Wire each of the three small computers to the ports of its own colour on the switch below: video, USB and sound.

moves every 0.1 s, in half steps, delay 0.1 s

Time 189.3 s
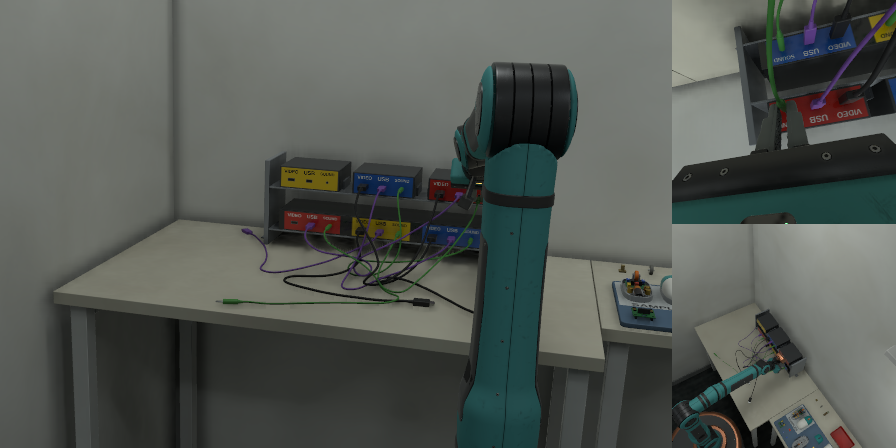C515 R581602704516562576402500520008

R501498512
R503498512
R503496514
R505496513
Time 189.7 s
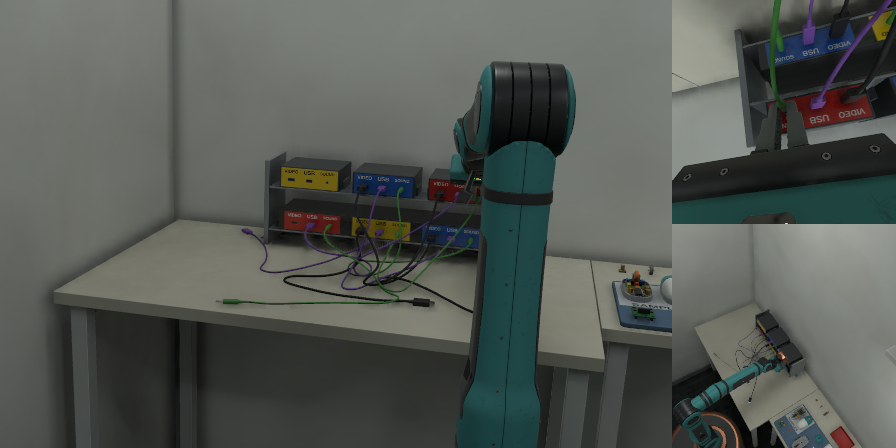C515 R581602706516567573402500522008

R505496513
R505498515
R503498516
R504498518
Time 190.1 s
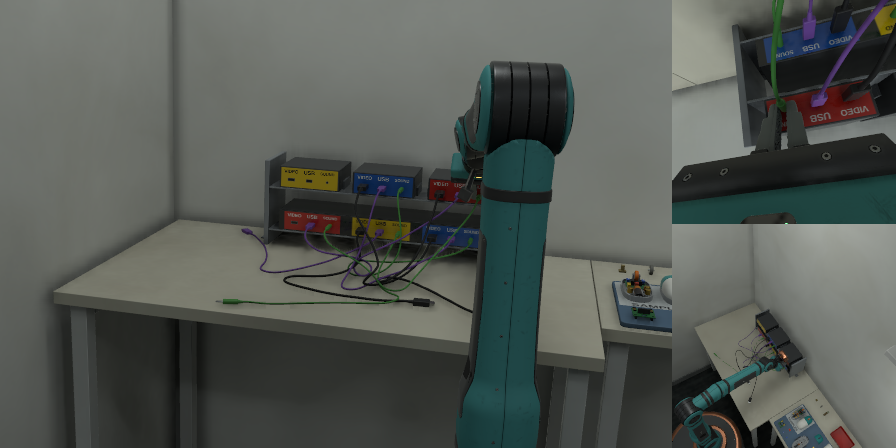C515 R581601708516567573402500522008

R504498518
R507498521
R507498521
R506498517
